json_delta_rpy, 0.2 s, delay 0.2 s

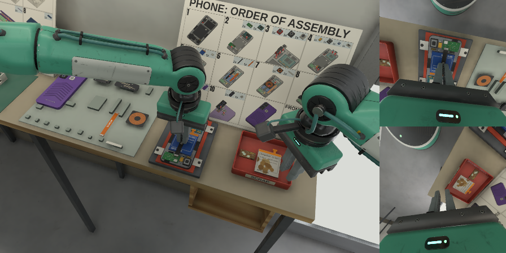R 401 -393 110, 0 0 -100, 92 39 0, 13. L 530 -177 37, 0 0 -100, 30 95 0, 4. Camera 97 -178 594, 64 -2 -77, 2 -100 5

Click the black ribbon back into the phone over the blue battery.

{"left": {"position": {"x": -0.4, "y": 0.3, "z": -2.1}, "grip": 0.06}}
